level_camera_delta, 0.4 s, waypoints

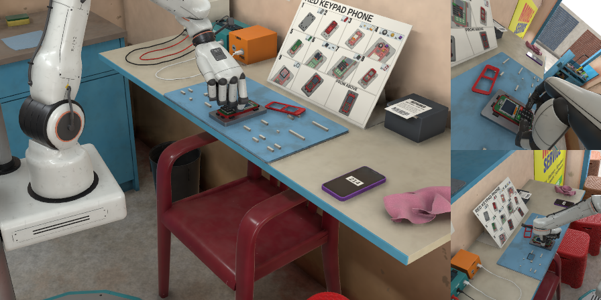R -1 758 1576, 3 100 1, 54 0 -84, 14, tips 24 41 155, 24 92 157, 9 62 95, -14 59 84, -31 57 76. Base. Camera 791, -1 49 87, 100 2 0

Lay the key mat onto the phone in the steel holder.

R500504499500500500486t500502499i500497499m500500500r500500500l501500500 B500500500
